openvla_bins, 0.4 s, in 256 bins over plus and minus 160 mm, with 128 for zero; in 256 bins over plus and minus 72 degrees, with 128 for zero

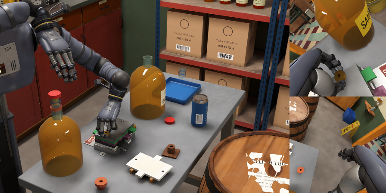R -260 -80 1268, 0 88 47, 68 35 -64, 96, tips 15 -12 123, 21 106 124, 4 106 125, -13 107 122, -28 104 102. L -157 144 1624, 0 88 47, 47 -42 78, 20, tips 16 -30 123, 24 -65 125, 6 -65 124, -10 -40 62, -20 -39 56. Camera 987, 0 -88 -47

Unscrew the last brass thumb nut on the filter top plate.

128 128 128 128 128 128 255 128 128 128 128 128 128 128 128 128 128 128 128 128 128 128 128 129 128 128 70 97 14 128 128 128 128 129 127 128 129 127 128 128 127 127 127 125
